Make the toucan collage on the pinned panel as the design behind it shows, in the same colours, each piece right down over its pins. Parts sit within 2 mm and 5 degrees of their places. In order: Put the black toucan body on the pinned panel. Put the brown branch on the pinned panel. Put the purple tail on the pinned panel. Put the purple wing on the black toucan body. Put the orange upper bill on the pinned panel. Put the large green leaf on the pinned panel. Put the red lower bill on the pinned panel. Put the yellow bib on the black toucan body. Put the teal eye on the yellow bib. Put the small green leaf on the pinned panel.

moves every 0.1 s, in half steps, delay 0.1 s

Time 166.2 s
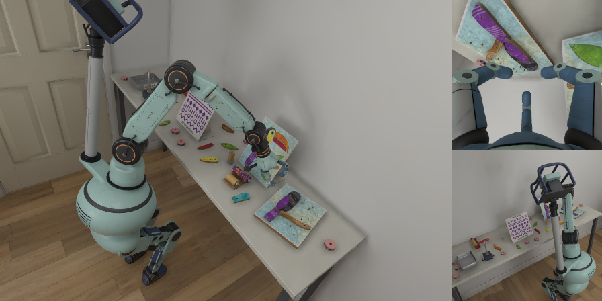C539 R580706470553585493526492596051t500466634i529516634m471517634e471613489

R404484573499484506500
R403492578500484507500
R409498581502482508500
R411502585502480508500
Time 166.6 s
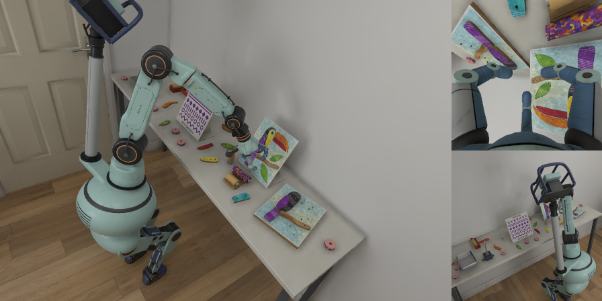C539 R559701486552586499515493599051t500466634i529516634m471517634e451605493

R412502587503480506500
R414502587503480506500
R415502589503478506500
R418502593505476507500
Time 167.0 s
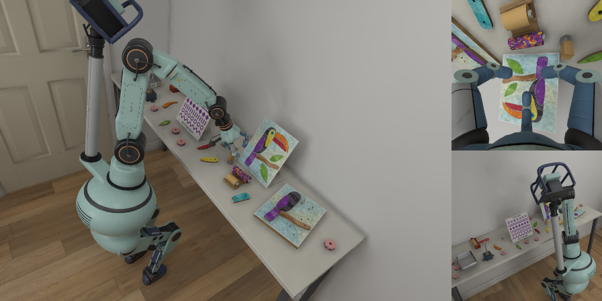C539 R539701504549587507501492600051t500466634i529516634m471517634e434603493

R420500592506476506500
R420500592506476506500
R419502594505476507500
R422502593505476507500
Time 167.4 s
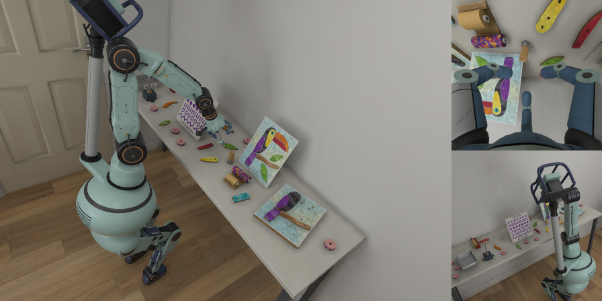C539 R521701524544588518483488598051t500466634i529516634m471517634e424602487

R423502596508476507500
R423500596508476507500
R424502597505476507500
R424502597505476507500
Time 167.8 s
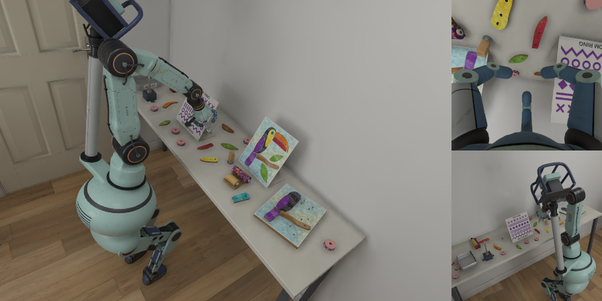C539 R504701545537588529467484593051t500466634i529516634m471517634e423602479

R425502600506476506500
R424500602506476506500
R426500603506476506500
R429502602506476506500
